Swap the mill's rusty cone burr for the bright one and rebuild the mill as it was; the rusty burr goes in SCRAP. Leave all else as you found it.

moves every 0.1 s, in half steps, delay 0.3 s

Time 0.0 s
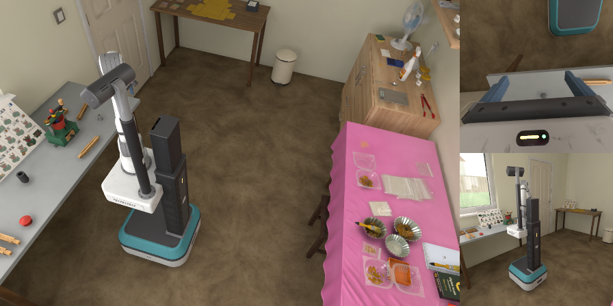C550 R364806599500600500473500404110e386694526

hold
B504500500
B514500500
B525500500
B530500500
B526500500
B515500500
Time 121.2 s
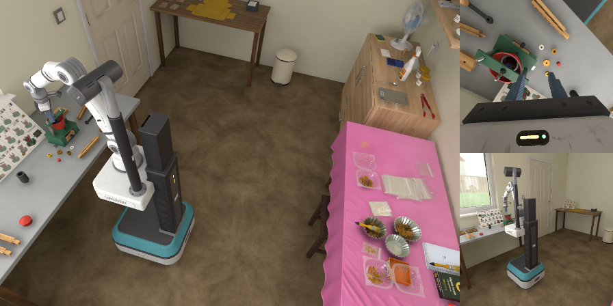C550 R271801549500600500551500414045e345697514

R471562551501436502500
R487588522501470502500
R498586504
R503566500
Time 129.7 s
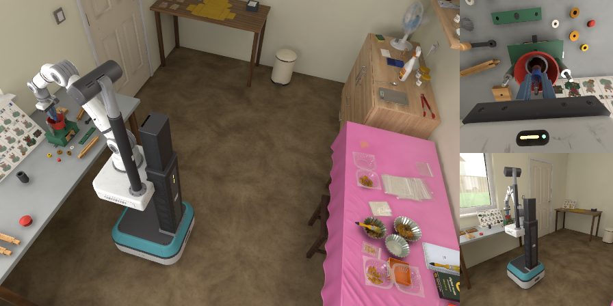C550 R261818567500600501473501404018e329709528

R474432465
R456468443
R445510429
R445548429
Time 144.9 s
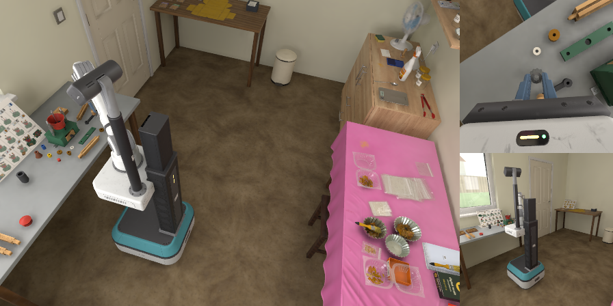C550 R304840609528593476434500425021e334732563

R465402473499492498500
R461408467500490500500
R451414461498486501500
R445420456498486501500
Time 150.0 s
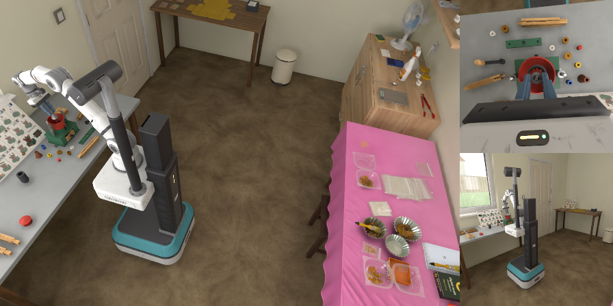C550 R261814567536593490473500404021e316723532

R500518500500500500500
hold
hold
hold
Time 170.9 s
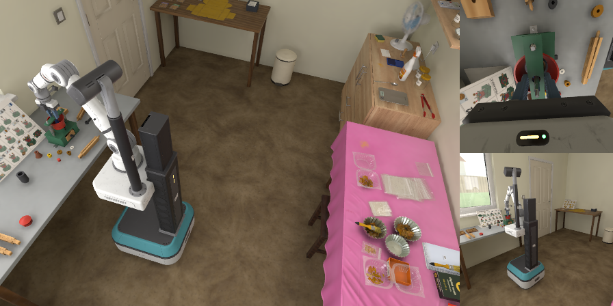C550 R261820567500600500596500473030e328710529

R500508500
hold
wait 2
R500500500502500499515
hold
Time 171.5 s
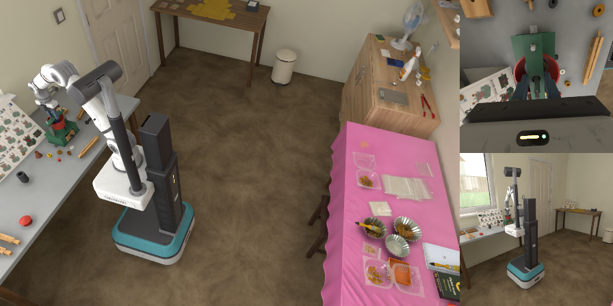C550 R261821567500600500596500473030e328711529

hold
hold
hold
hold
R500478500
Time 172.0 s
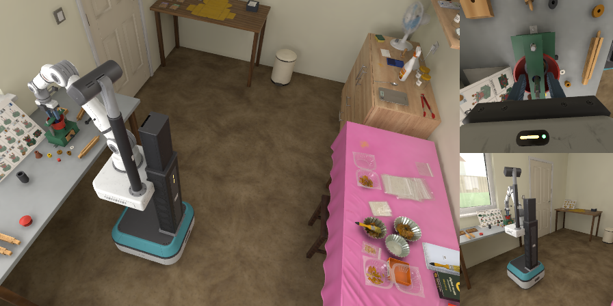C550 R261821567501600500596499473045e328711529

R500454500
R502430499
R505420496500506500491
R512420479500528500500
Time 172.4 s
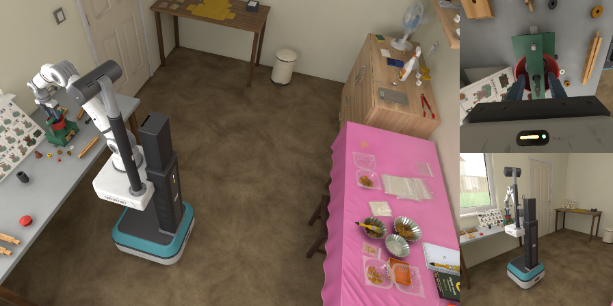C550 R260818567501600500596499473045e328710528

R524432455500554500500
R537462433500578500500
R545496419500594500500
R547528415500602500500
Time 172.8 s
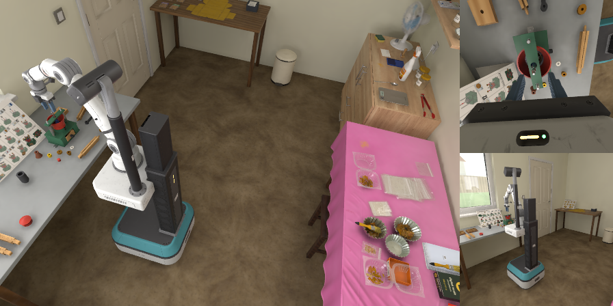C550 R262802564500600500592500460045e335705524

R545550417500600500500
R541568427499590498500
R535580437499578498500
R529592449500564500500
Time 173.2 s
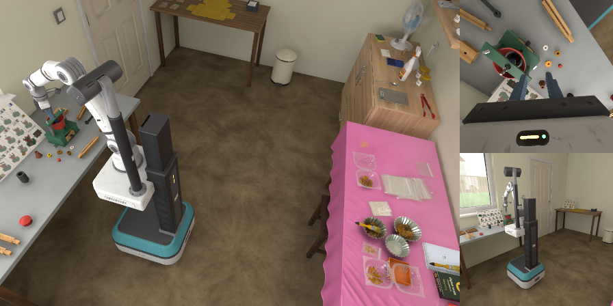C550 R272803547500600501546501411036e344698515

R525598457500552500500
R519602469498540501500
R512606476498530501500
R508604484500520500500
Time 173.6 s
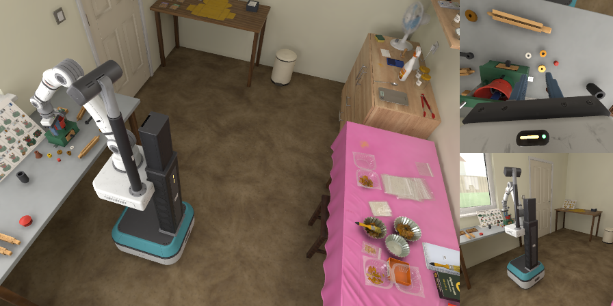C550 R279821535500600501495501400036e343698512

R507596490500512500500
R504574495500506500500
R502548499
R500522500
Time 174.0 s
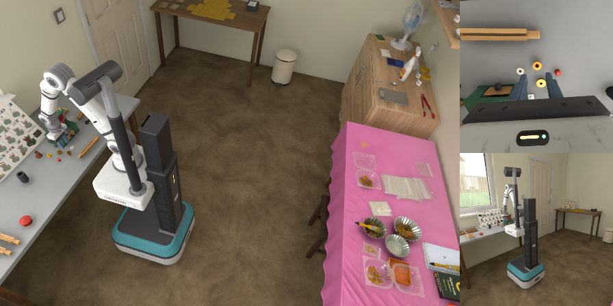C550 R281843530500600500475500403036e330705514

hold
hold
hold
hold
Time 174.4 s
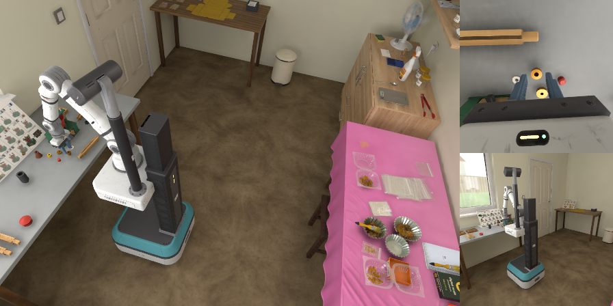C550 R282852530500600500473500404036e322711517

R499512498
R500524497
R500528497
R500522500
hold
R500504500
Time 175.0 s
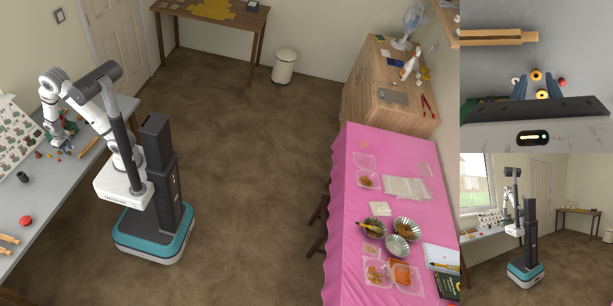C550 R282855529500600500473500404036e321713517

R500500500
R500500500500500500464
hold
hold
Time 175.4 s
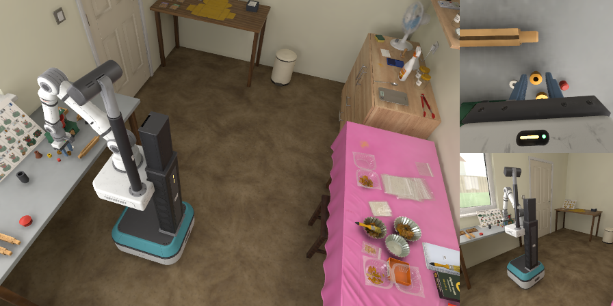C550 R282858529500600500473500404036e319714518

hold
hold
hold
hold
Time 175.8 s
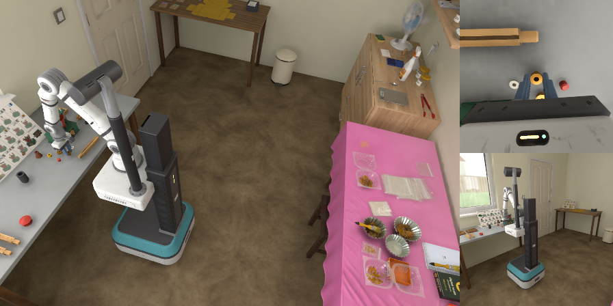C550 R282858529500600500473500404022e318715518

hold
R500476500
R500450500
R501420502
R499400506
R496390508
R494388512
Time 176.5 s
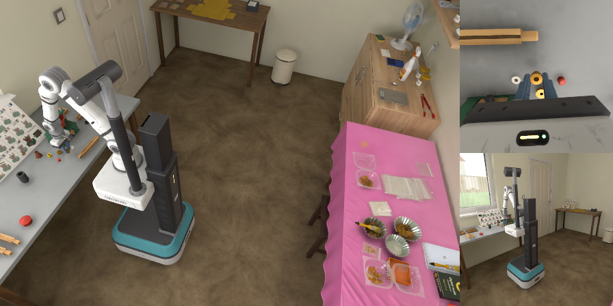C550 R282851529500600500473500404022e322711517

R489390518
R486392525
R482394533
R478398541
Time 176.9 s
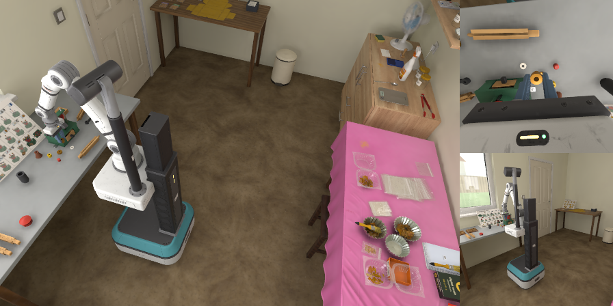C550 R280828531500600500473500404022e337700512

R472406550
R467414559
R460426570
R455440581
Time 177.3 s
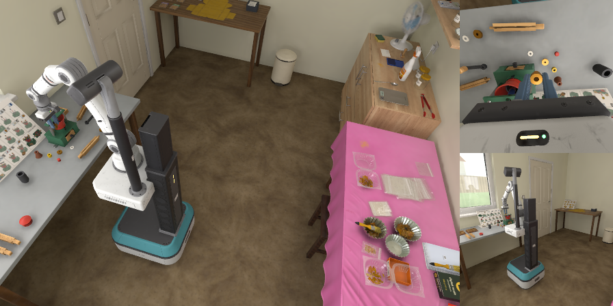C550 R276805539500600500473500404022e348695511

R451466588
R451492588
R463518567
R478532541
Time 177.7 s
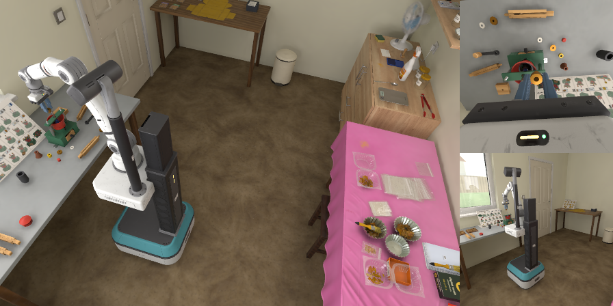C550 R268791554500600500473500404022e346697515

R492522516
R498508504
hold
hold
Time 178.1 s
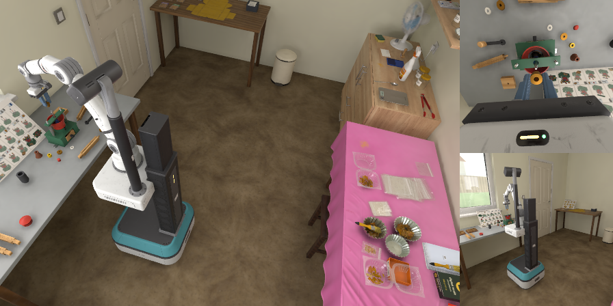C550 R261795567501600500473500404022e337703523

R502514499
R503528498
R502542499
R502546499
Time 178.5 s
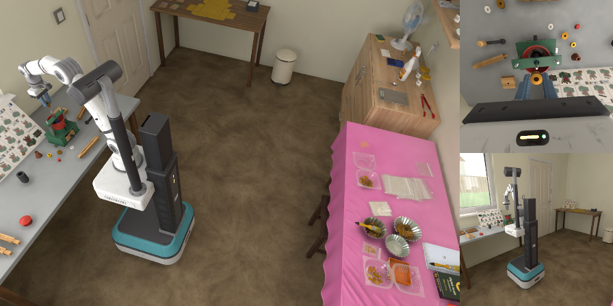C550 R261795567500600500473500404022e336704524

R500538500
R500522500
R502510499
hold
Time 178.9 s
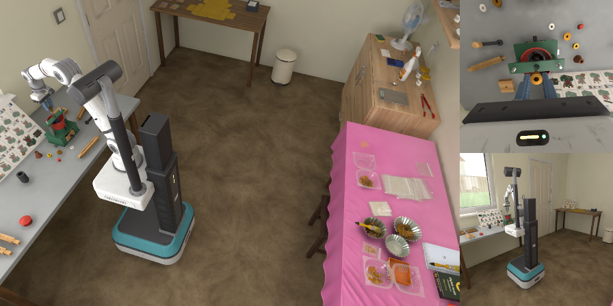C550 R261804567501600500473500404022e334705525

hold
hold
R503504500502500509500
R506508498504500515500
R508508497504500512500
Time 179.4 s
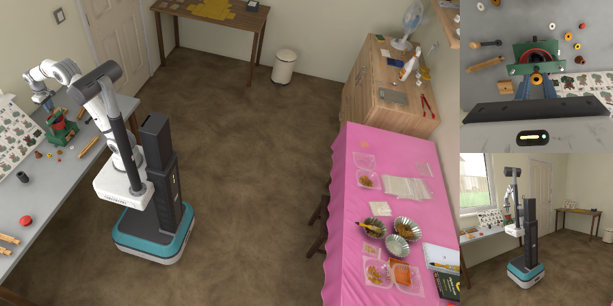C550 R261806566500600500473500404022e333706525

R503510498
R500514500
R498514501499500498500
R498510501497500492500
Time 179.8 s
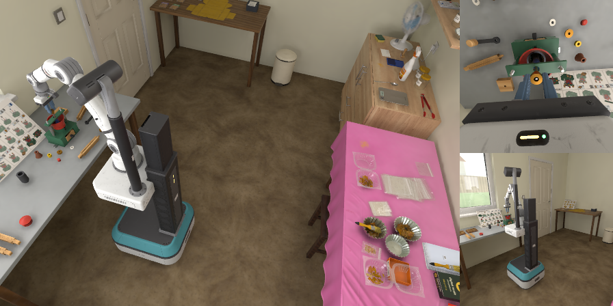C550 R262807566493600502473500404022e336704524

R494510502496500485500
R494508502
R497504500499500496500
hold
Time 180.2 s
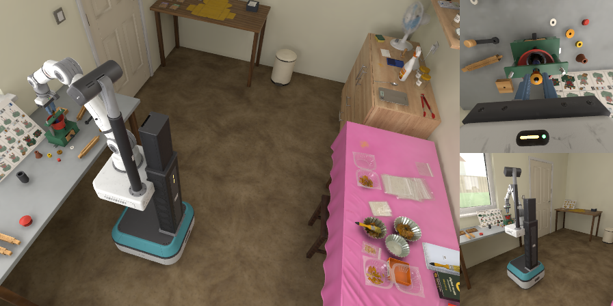C550 R262810566495600501473500404022e334705525

hold
R500512500
R500522500
R500524500
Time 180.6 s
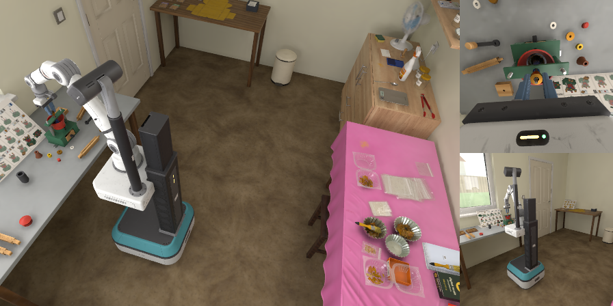C550 R261811566500600500473500404022e332707526

R500518500
R501508502
hold
hold
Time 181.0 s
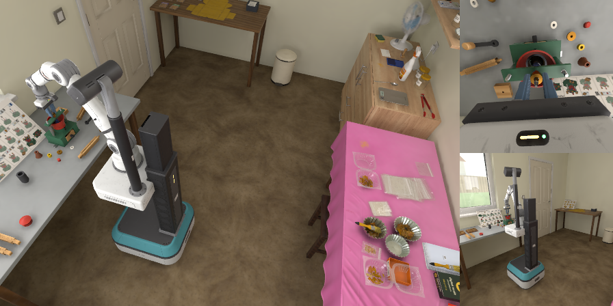C550 R261815567500600500473500404022e330709527

hold
R500506500
R500512500
R500514500
R500512500
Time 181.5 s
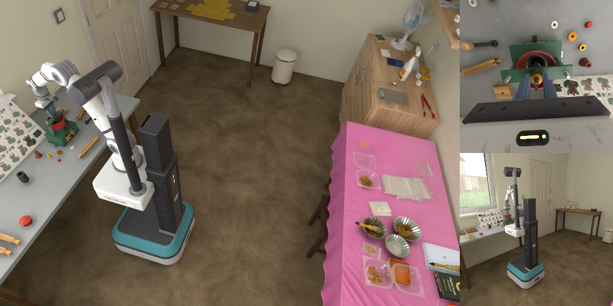C550 R261816567500600500473500404022e330709528

hold
hold
R502502499500500500514
hold
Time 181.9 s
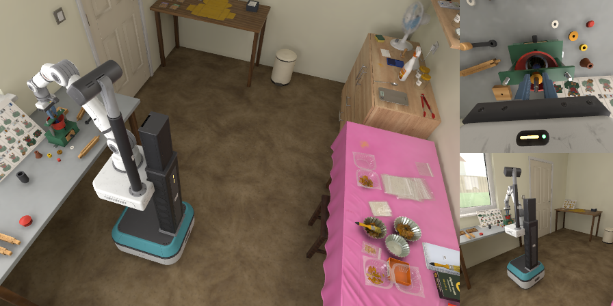C550 R261819567500600500473500404022e329710528

hold
hold
hold
hold
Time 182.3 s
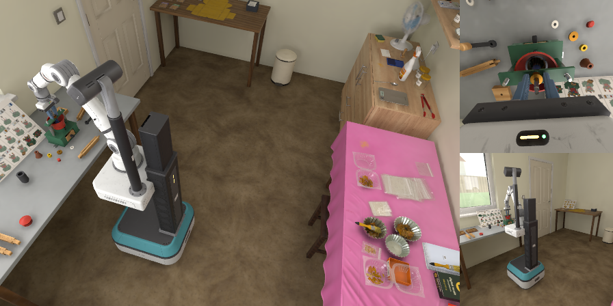C550 R261819567500600500473500404031e329710528

R500478500
R500454500
R500428500
R504420495
R525436469
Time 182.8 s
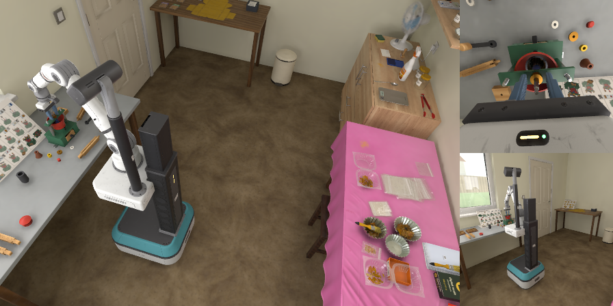C550 R261818567500600500473500404036e329709528

R547466443
R558512430
R556552434
R546582444
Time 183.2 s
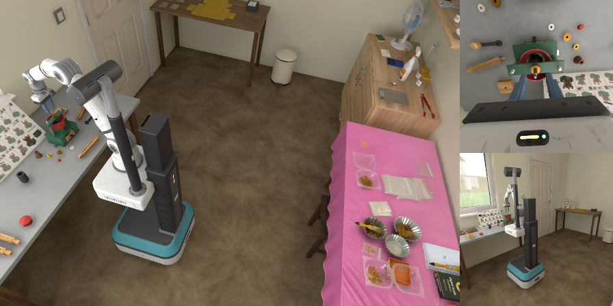C550 R263803564500600500473500404036e336704523

R537594455
R527600465
R521604475
R516608481
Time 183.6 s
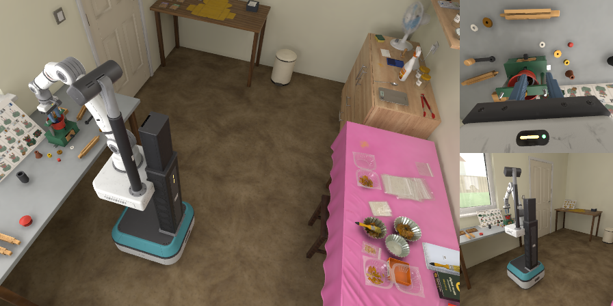C550 R274812551500600501473500404036e342699517

R514608485
R508606491
R505598494
R502574496
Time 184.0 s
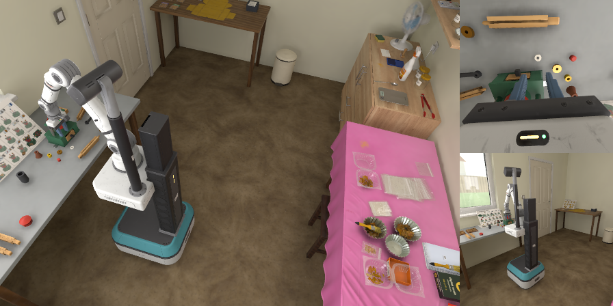C550 R279834545500600500473500404036e333704520

R502546499
R500520500
R500506500
R500500500
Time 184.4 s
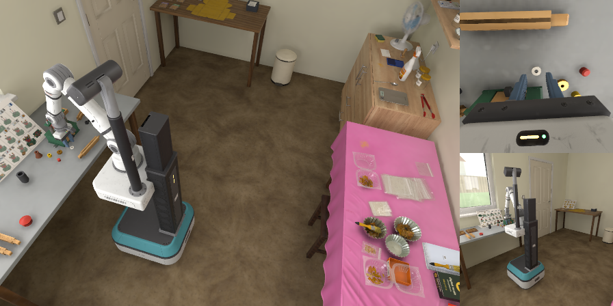C550 R280854543500600500473500404036e322714525

hold
R501502502
R501512502
R501522502
R500524500
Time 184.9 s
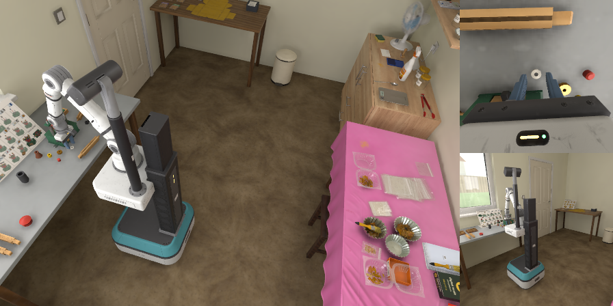C550 R280857543500600500473500404036e320716526

R500518500
R500510500
hold
R500500500
